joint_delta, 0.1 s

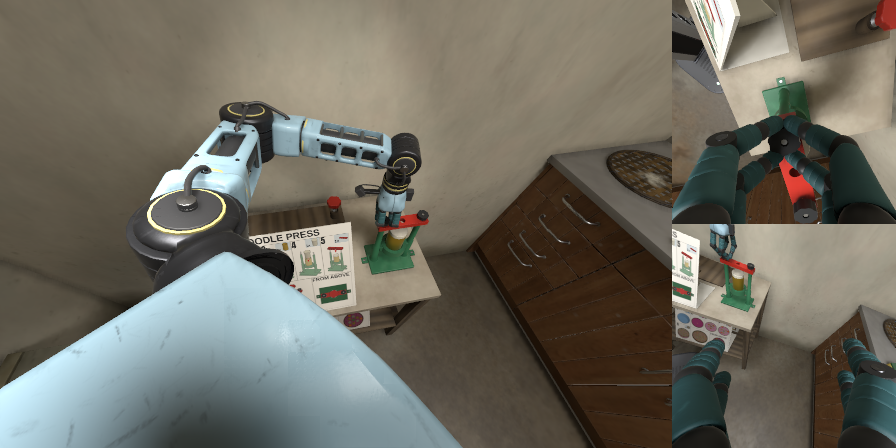R joints -1 58 29 110 -74 84 -154, 456 -335 453, 45 68 -58, 89 -33 31, 112, tips 19 -66 131, 19 66 131, -19 66 131, -19 -66 131. L joints 74 59 -86 107 -101 83 92, 455 248 248, 0 0 -100, 72 70 0, 0, tips 19 7 129, 19 -8 129, -19 -8 129, -19 8 130. Torso joints 869. Base. Head 49 54. Camera 102 54 759, 38 44 -81, 75 -66 0

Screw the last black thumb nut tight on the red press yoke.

R500500500501500500500500 L507501493500504498149500t499496499i500509497m500507497r500492497 B500500500 E499500
